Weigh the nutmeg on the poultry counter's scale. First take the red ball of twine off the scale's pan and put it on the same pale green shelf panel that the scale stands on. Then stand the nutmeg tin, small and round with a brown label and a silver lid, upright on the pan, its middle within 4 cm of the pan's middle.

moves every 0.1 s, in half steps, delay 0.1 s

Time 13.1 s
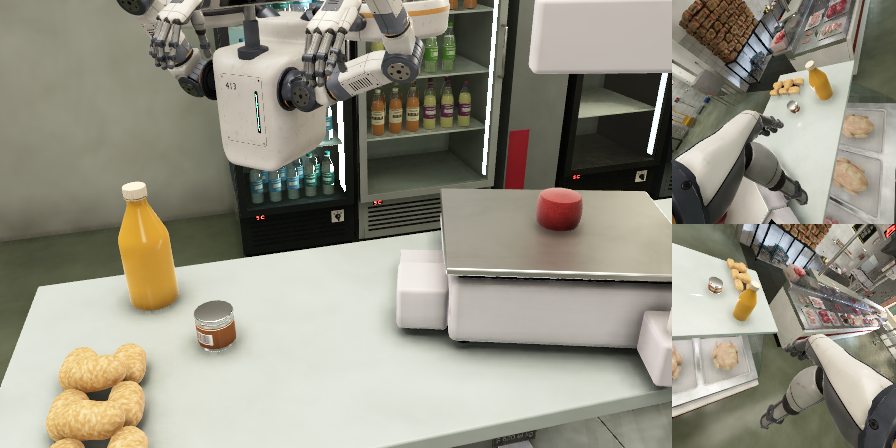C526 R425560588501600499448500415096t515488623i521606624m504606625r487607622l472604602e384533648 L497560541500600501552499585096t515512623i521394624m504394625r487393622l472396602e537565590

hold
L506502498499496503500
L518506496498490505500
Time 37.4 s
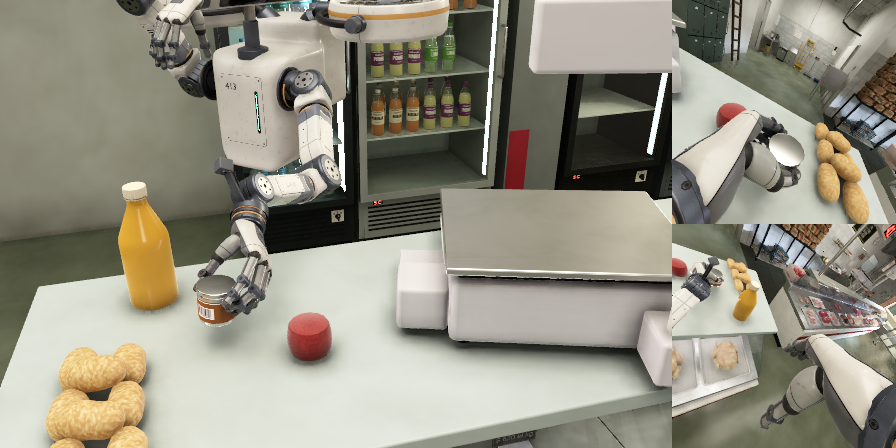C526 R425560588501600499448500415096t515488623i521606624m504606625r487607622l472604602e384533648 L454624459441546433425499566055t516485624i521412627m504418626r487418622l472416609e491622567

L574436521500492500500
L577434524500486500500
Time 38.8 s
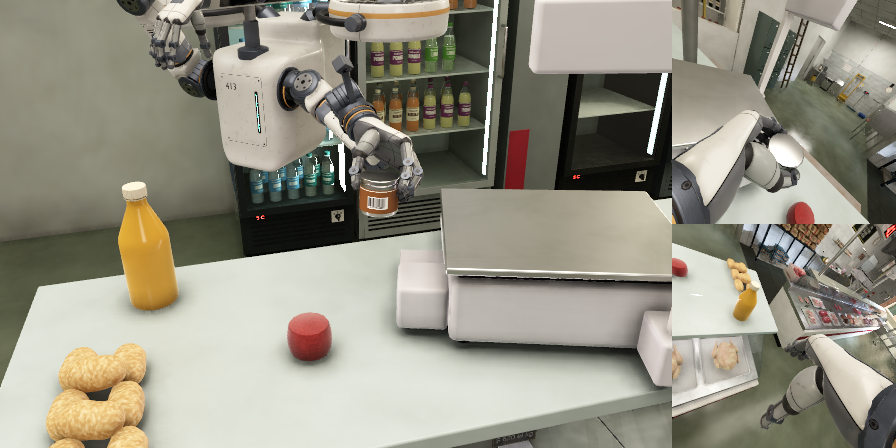C526 R425560588501600499448500415096t515488623i521606624m504606625r487607622l472604602e384533648 L520588475475546415404499528055t515485624i521412627m504418626r487418622l472416609e522611573

L603502513500478500500
L603504513500478500500
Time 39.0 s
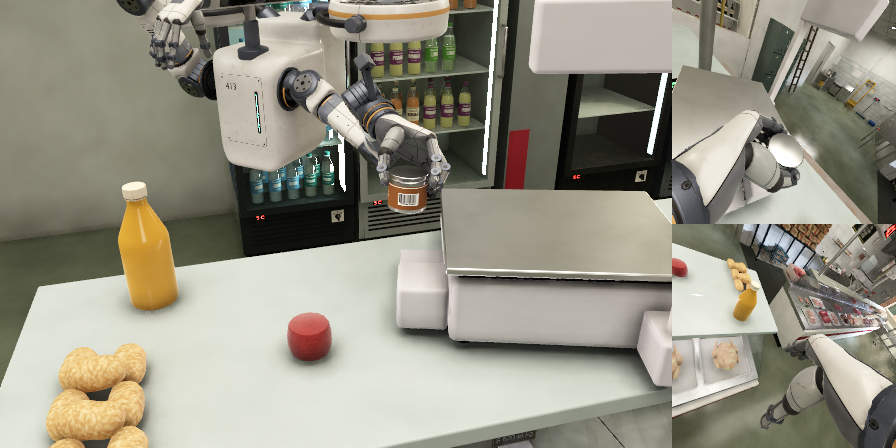C526 R425560588501600499448500415096t515488623i521606624m504606625r487607622l472604602e384533648 L528588476479546414403499523055t515485624i521412627m504418626r487418622l472416609e526610576

L604506510500480500500
L601506507501480497500
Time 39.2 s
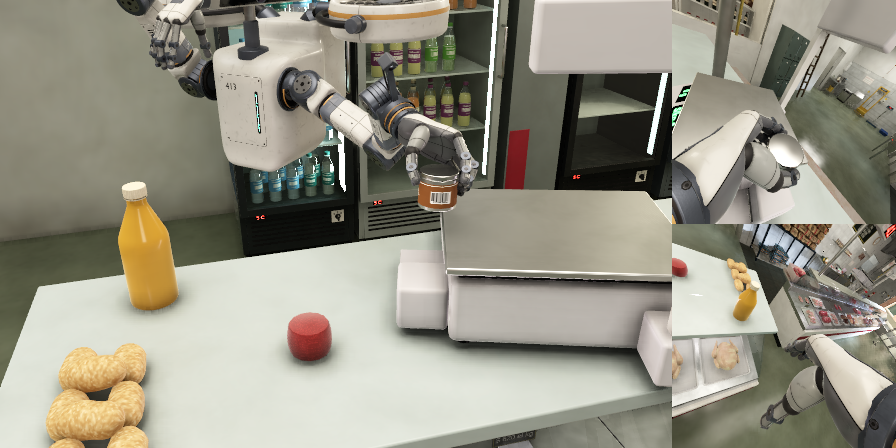C526 R425560588501600499448500415096t515488623i521606624m504606625r487607622l472604602e384533648 L543588478488546412401499513055t515485624i521412627m504418626r487418622l472416609e528609577

L601510503501480497500
L600512499500480500500e509474501
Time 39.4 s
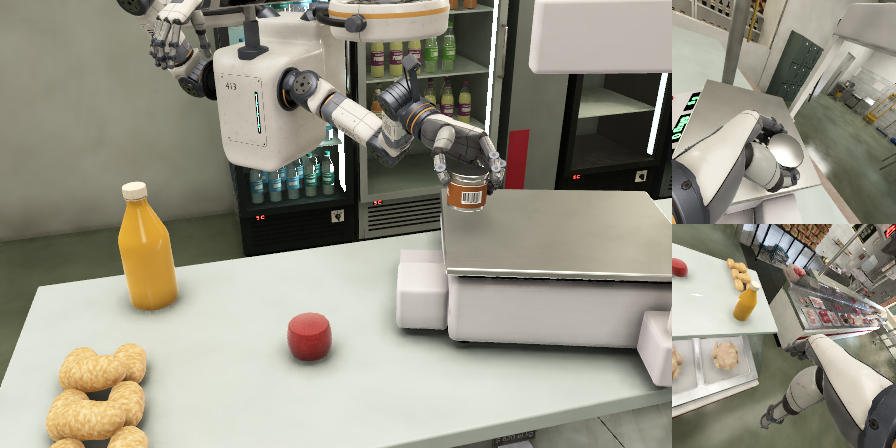C526 R425560588501600499448500415096t515488623i521606624m504606625r487607622l472604602e384533648 L555589479494546412400500506055t515485624i521412627m504418626r487418622l472416609e530608578

L601516496500482500500
L599520495500486500500
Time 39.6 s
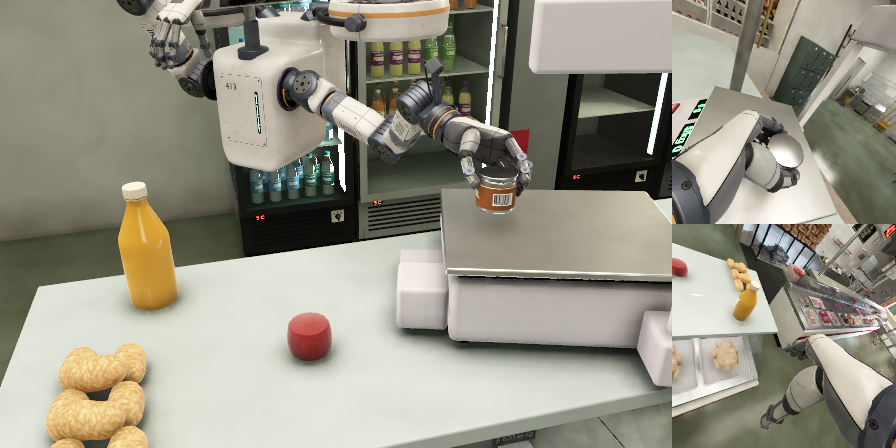C526 R425560588501600499448500415096t515488623i521606624m504606625r487607622l472604602e384533648 L566590478501546411400500499055t515485624i521412627m504418626r487418622l472416609e531605578

L581526495500492500500
L567528496499496498500
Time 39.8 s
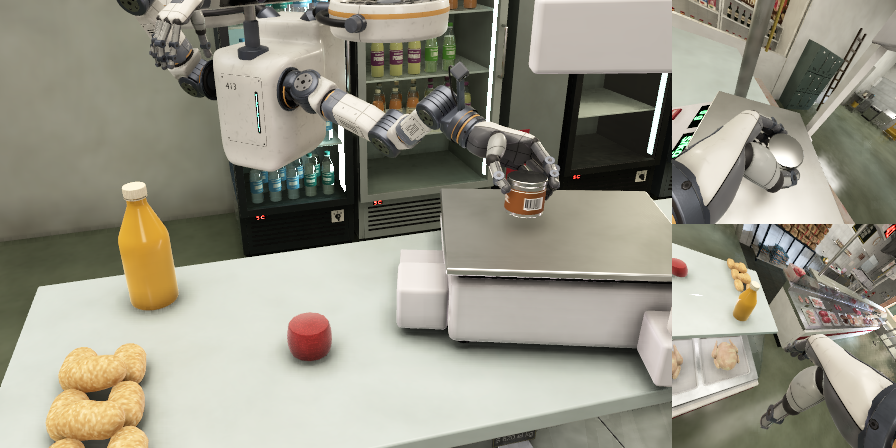C526 R425560588501600499448500415096t515488623i521606624m504606625r487607622l472604602e384533648 L577593478505546412400499494055t515485624i521412627m504418626r487418622l472416609e530602577

L540528498
L515522499
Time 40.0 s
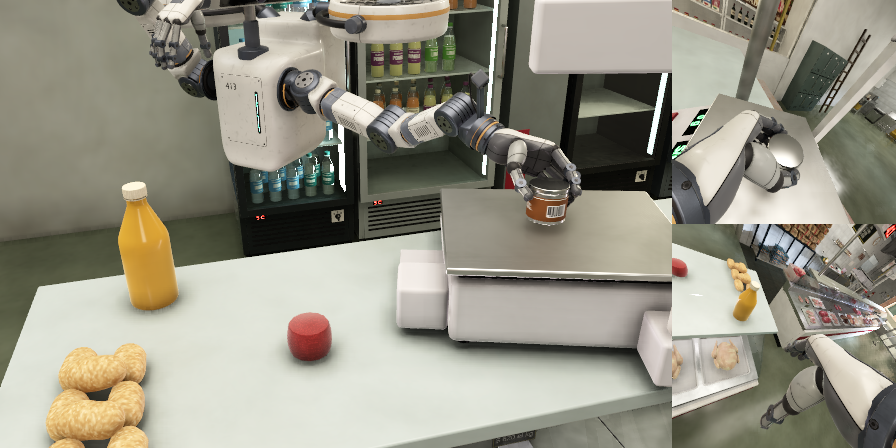C526 R425560588501600499448500415096t515488623i521606624m504606625r487607622l472604602e384533648 L585596477507546412400499492055t515485624i521412627m504418626r487418622l472416609e529599576

L504512499
hold
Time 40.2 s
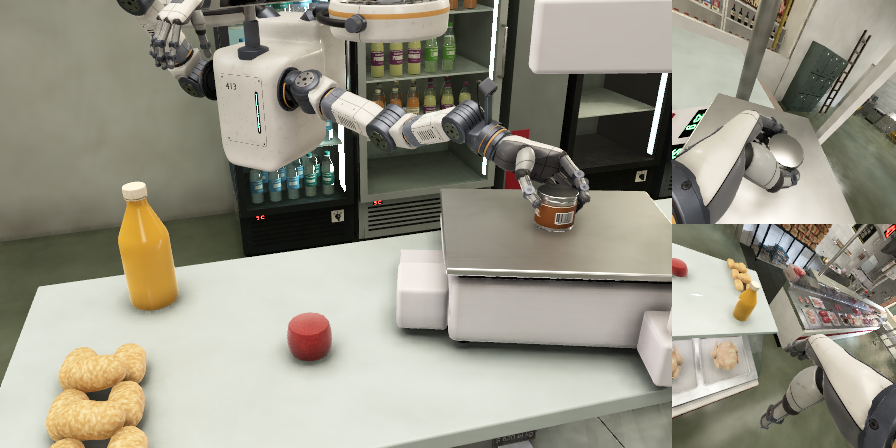C526 R425560588501600499448500415096t515488623i521606624m504606625r487607622l472604602e384533648 L587598477507546411400500492055t515485624i521412627m504418626r487418622l472416609e529599576

hold
hold
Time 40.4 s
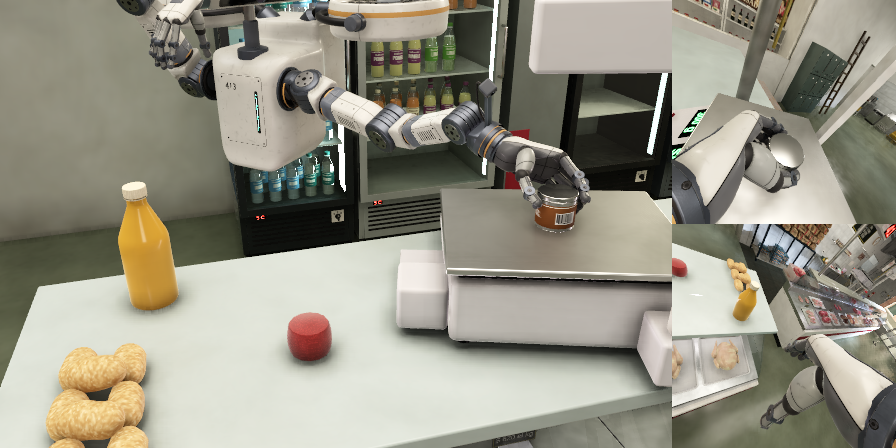C526 R425560588501600499448500415096t515488623i521606624m504606625r487607622l472604602e384533648 L587598477507546411400500492055t515485624i521412627m504418626r488418622l472416609e529599575

L500504500t499491499m500508499r500501500
L498504501t500499500m500500501r500499500
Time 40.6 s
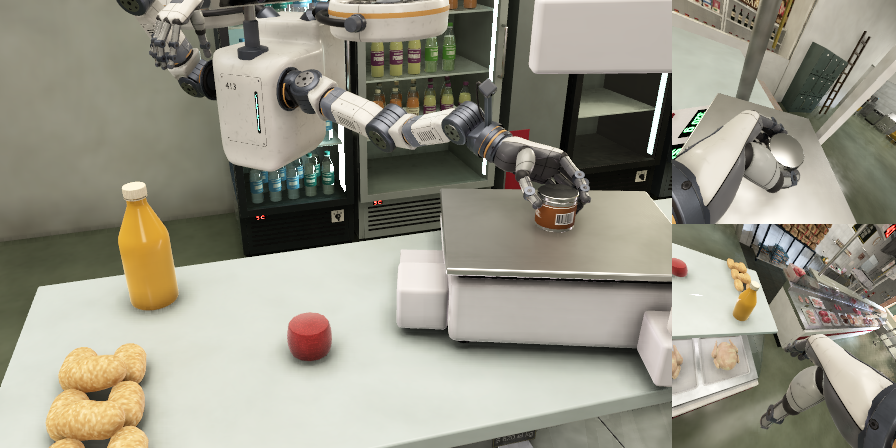C526 R425560588501600499448500415096t515488623i521606624m504606625r487607622l472604602e384533648 L587598477507546411400500492055t515485624i521412627m504418626r488418622l472416609e529599575

Lt500502500i500498500m500498500r500498500l500498500
L499502503t500504500i500495501m500496500r500496500
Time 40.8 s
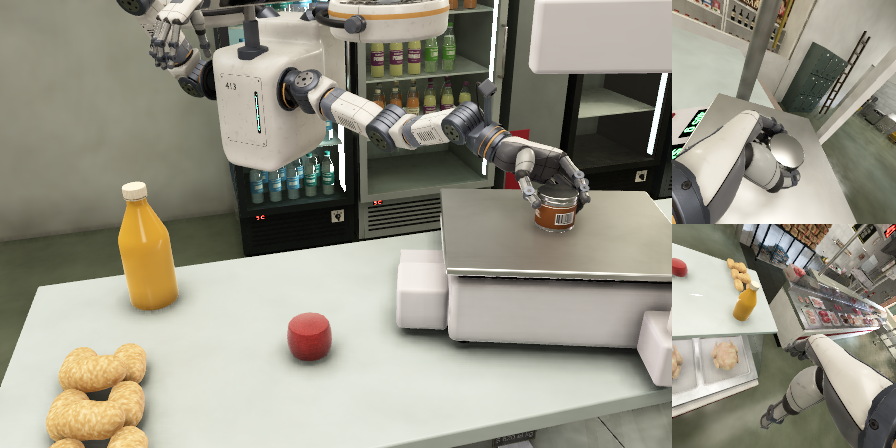C526 R425560588501600499448500415096t515488623i521606624m504606625r487607622l472604602e384533648 L587598478507546411400500492056t515486624i521412627m504417626r488418622l472416609e529599576

L499500503t499516500i500490500m500487499r500487500l501493499
L500496506t500527498i500488498m500475498r500477500l500485495
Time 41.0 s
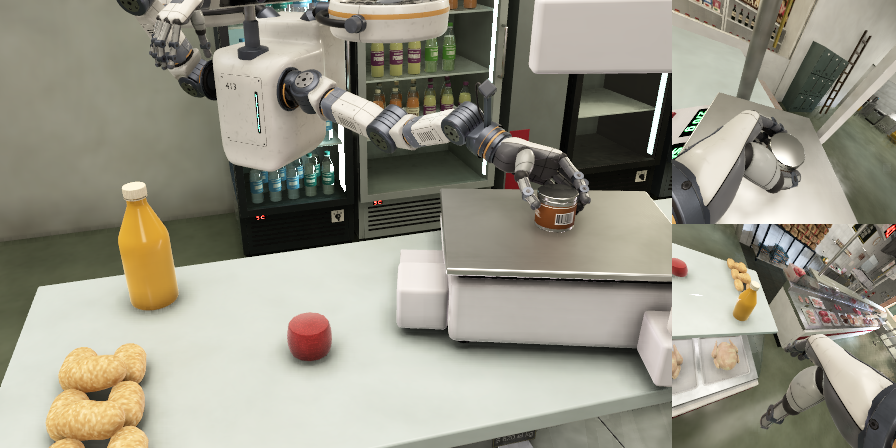C526 R425560588501600499448500415096t515488623i521606624m504606625r487607622l472604602e384533648 L587599478507546412400500492060t515488624i521410628m504415626r488416622l472415609e530600576

L499490520t500521498i500490497m500480499l500486495
L497482533i500493498m500490499l499488494e523522528
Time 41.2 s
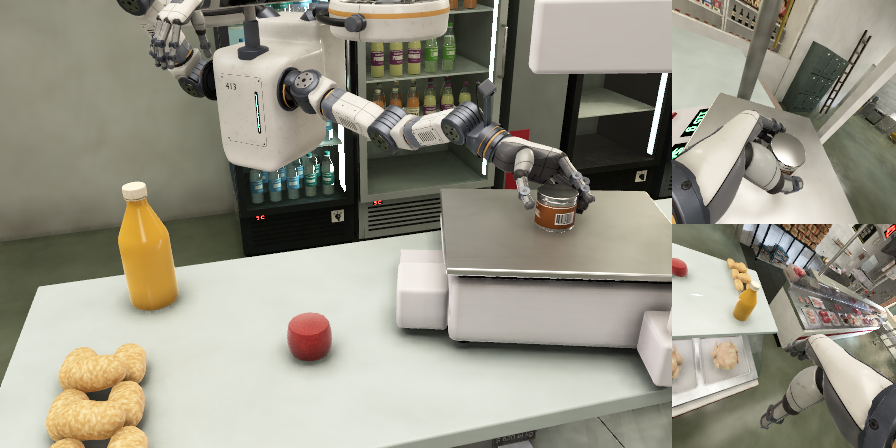C526 R425560588501600499448500415096t515488623i521606624m504606625r487607622l472604602e384533648 L587599478507546412400500492074t515496625i521404627m504409626r487409622l472411609e530600577

L496470546i500495498e521528528
L496462557
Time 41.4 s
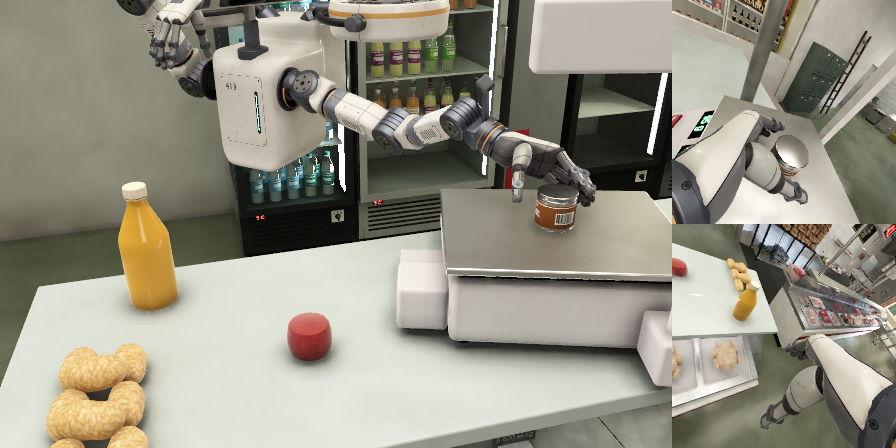C526 R425560588501600499448500415096t515488623i521606624m504606625r487607622l472604602e384533648 L587596482507546411400500492096t515512623i521399626m504393625r487394622l472399604e533602580

L495456562i500497499
L496446568
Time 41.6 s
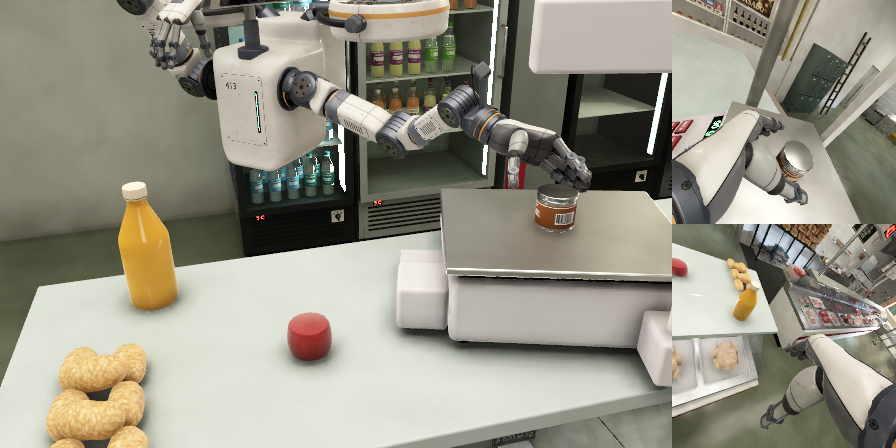C526 R425560588501600499448500415096t515488623i521606624m504606625r487607622l472604602e384533648 L586592488507546411400500492096t515512623i521398625m504394625r487393622l472399604e535606583

L497444567
L497452555i500498499
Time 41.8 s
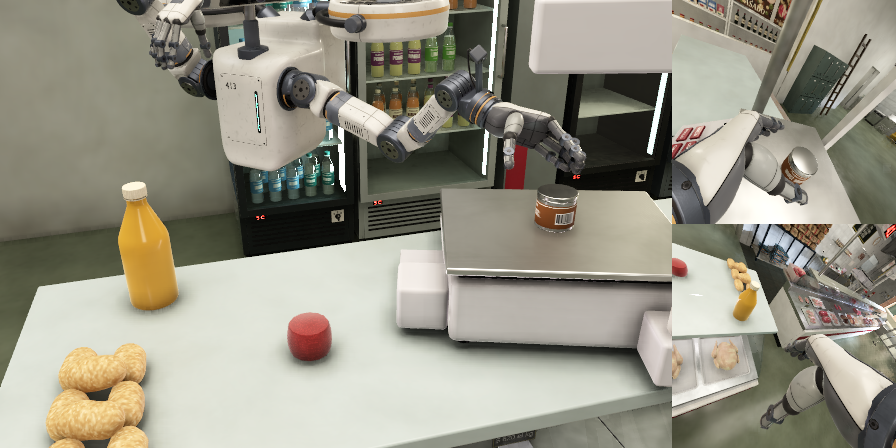C526 R425560588501600499448500415096t515488623i521606624m504606625r487607622l472604602e384533648 L586586495507546411400500492096t515512623i521396625m504394625r487393622l472399604e536609585

L496466536
L497484516
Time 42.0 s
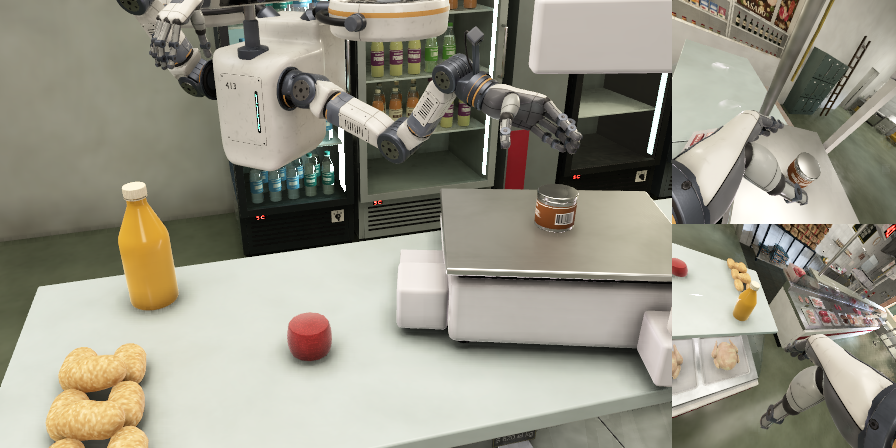C526 R425560588501600499448500415096t515488623i521606624m504606625r487607622l472604602e384533648 L585581502507546411400500492096t515512623i521395625m504394625r487393622l472399604e536609585

hold
hold
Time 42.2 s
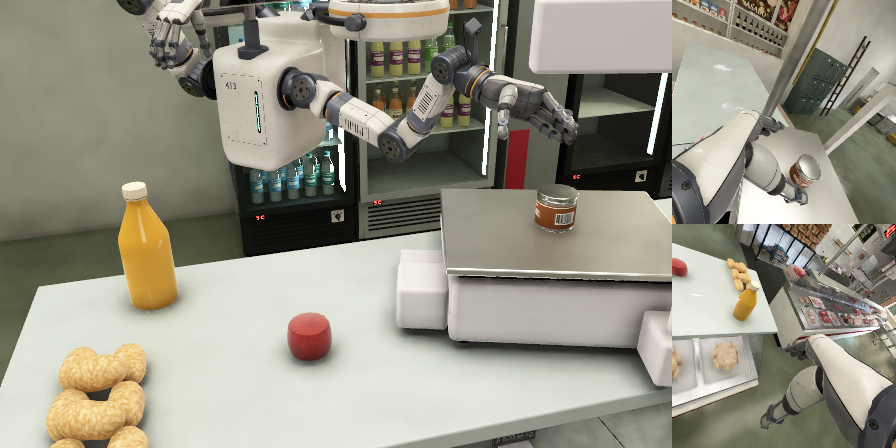C526 R425560588501600499448500415096t515488623i521606624m504606625r487607622l472604602e384533648 L585579504507546411400500492096t515512623i521398625m504394625r487393622l472399604e536609585

hold
hold
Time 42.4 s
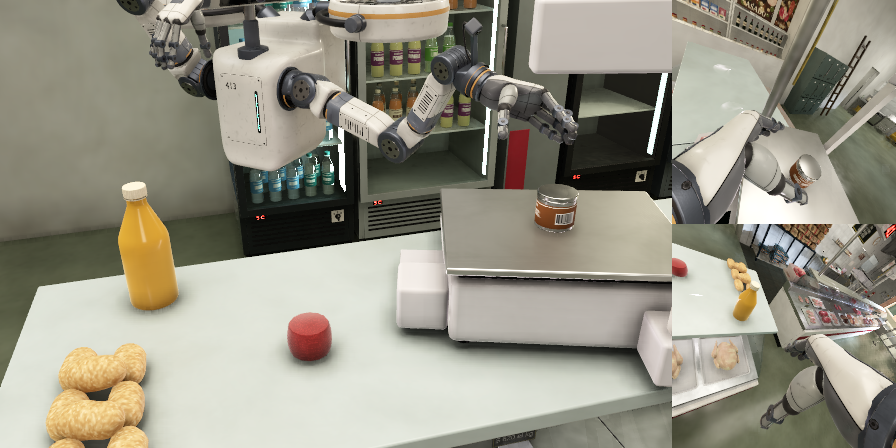C526 R425560588501600499448500415096t515488623i521606624m504606625r487607622l472604602e384533648 L585579504507546412400500492096t515512623i521398626m504394625r487393622l472399604e536609585

hold
hold
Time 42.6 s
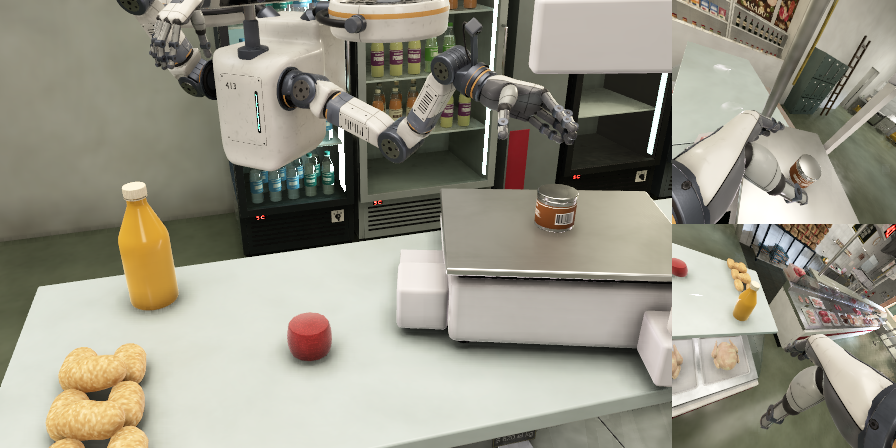C526 R425560588501600499448500415096t515488623i521606624m504606625r487607622l472604602e384533648 L585579504507546411400500493096t515512623i521398626m504394625r487393622l472399604e536609585

hold
hold
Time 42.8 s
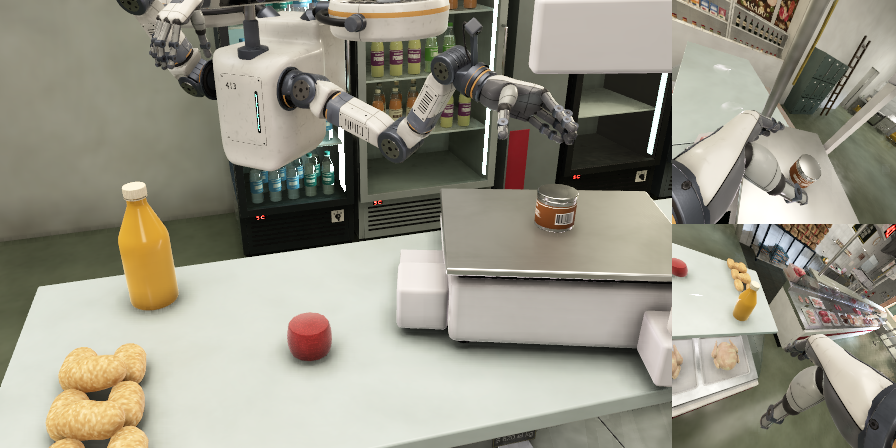C526 R425560588501600499448500415096t515488623i521606624m504606625r487607622l472604602e384533648 L585579504507546412400500493096t515512623i521398626m504394625r487393622l472399604e536609585

hold
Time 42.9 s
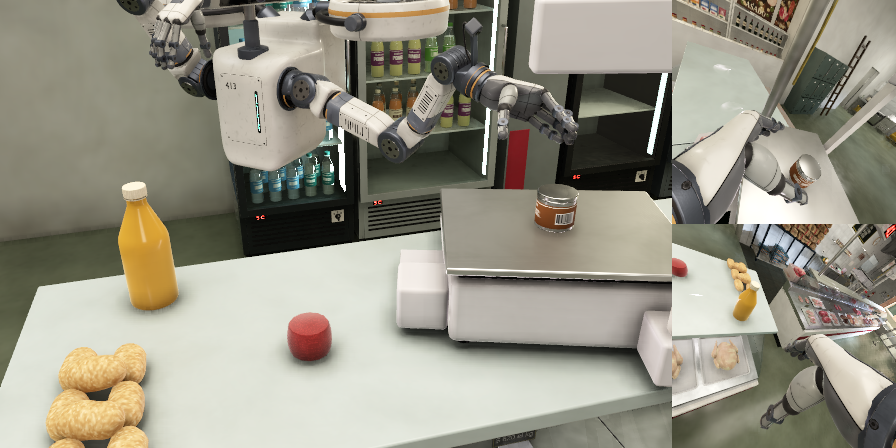C526 R425560588501600499448500415096t515488623i521606624m504606625r487607622l472604602e384533648 L585579504507546412400500493096t515512623i521398626m504394625r487393622l472399604e536609585

hold
hold
hold
hold
hold
hold
hold
Ll500497498
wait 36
done
